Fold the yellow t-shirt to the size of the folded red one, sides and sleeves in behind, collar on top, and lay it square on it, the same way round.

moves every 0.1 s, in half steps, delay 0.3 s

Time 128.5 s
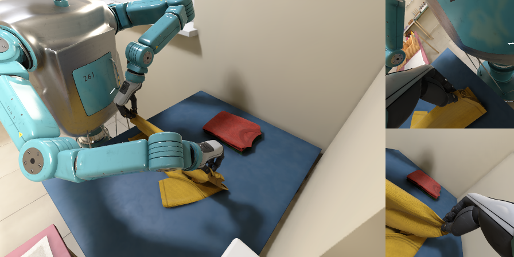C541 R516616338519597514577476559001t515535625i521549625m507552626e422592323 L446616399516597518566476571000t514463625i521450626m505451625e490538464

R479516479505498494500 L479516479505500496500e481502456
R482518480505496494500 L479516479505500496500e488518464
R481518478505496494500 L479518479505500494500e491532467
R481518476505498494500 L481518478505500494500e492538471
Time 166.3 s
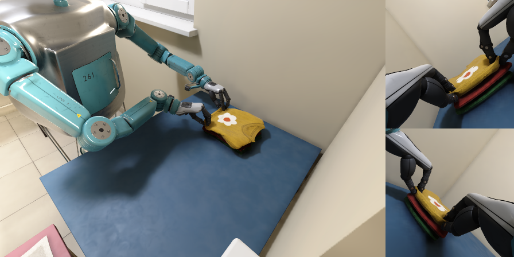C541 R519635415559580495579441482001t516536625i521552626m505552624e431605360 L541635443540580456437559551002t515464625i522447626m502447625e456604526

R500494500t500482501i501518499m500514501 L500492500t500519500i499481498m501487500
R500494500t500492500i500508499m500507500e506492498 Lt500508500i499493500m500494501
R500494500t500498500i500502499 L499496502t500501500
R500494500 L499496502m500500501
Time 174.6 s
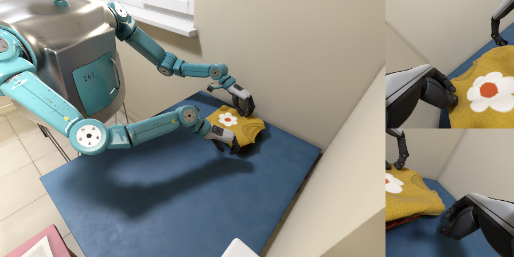C541 R538638378528595510593475473020t515529624i521564625m504565626e435596347 L563632428527593473427537557008t515465624i521442626m504441625e472605493

R507498510
R510494512
R512494511
R512494511
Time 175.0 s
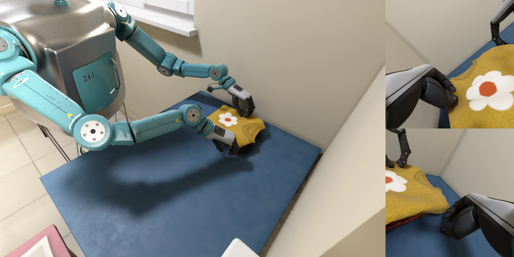C541 R537640380521597512594483472020t515529624i521564625m504565626e437595349 L563633428527593473427537557008t515465624i521442626m504441625e472606493

R510494514
R510494512
R510496512
R510496514
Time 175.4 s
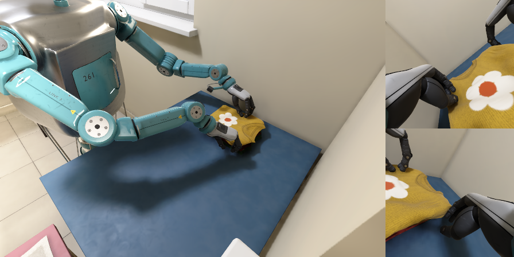C541 R540638383521597512594483472020t515529624i521564625m504565626e440593353 L563633428527593473427537557008t515465624i521442626m504441625e472606493

R510496512 Lt500501500
R510494512
R510494512e513482509
R510496512e515478508
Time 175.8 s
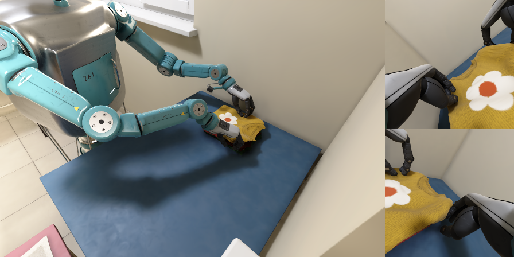C541 R542637385521597512594483472020t515529624i521564625m504565626e441592355 L563633428527593473427537557008t515465624i521442626m504441625e472606493

R510496512e513482511
R510496514e512486513
R509494510e510486512
Re507490504
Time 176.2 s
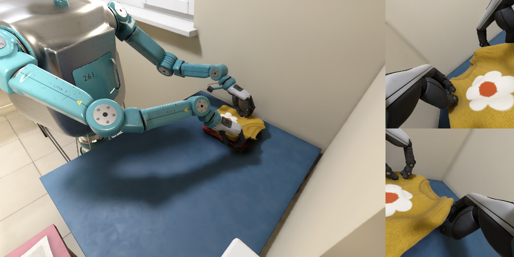C541 R544636388521597512594483472020t515529624i521564625m504565626e444588358 L563633428527593473427537557008t515465624i521442626m504441625e472605493

R501498504
hold
hold
hold
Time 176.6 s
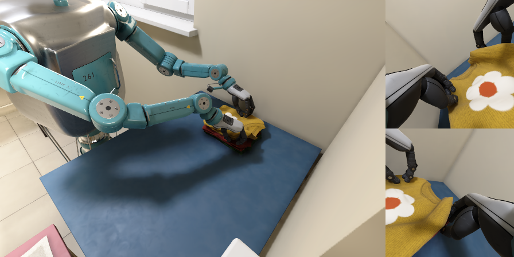C541 R545635389521597512594483472020t515529624i521564625m504565626e446585360 L563633428527593473427537557008t515465624i521442626m504441625e472606493

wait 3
R502502499506502500500
R502502501515506500500
R502502501516508499500e500500492
R501500502516508499500 Lt499501501
R501500502516506499500e499500490
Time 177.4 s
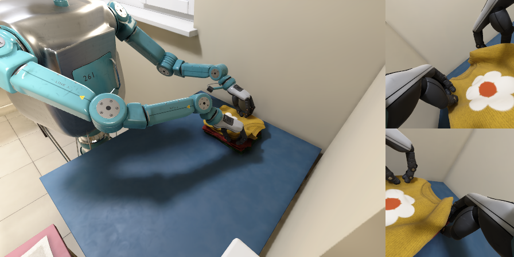C541 R545635390521597513594483471020t515529624i521564625m504565626e446586360 L563633428527593473427537557008t515465624i521442626m504441625e472606493

R501502504518506497500
R503502503518508497500e498500492 Lt500501500
R503502503516508499500
R504502505512504499500e501496498
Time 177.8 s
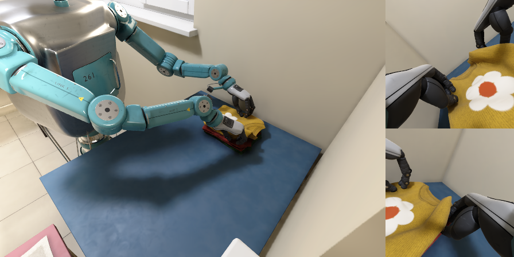C541 R546635390523594524592487464020t515529624i521564625m504565626e445586358 L563633428527593473427537557008t515465625i521442626m504441625e472606493

R503502510508502498500
R505502511506504498500e504494505
R508502512506504498500e505492509
R507502510506502498500e504492507
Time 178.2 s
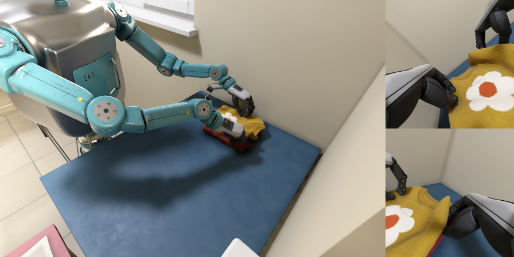C541 R546635392526590534590490458020t515529624i521564625m504564625e445586357 L563633428527593473427537557008t515465625i521442626m504441625e472606493

R505500511508502498500m500501500e504494507
R505500509506504498500e504496507 Lt500501500
R507500510506504498500e505496509
R507502510506502498500e505494509
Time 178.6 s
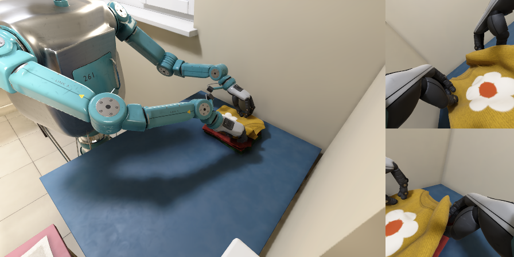C541 R548636394528588538589491456020t515529624i521564625m504564625e446584358 L563633428527593473427537557008t515465625i521442626m504441625e472606493

R505502511506502498500e503494510
R504500507504502499500
hold
hold
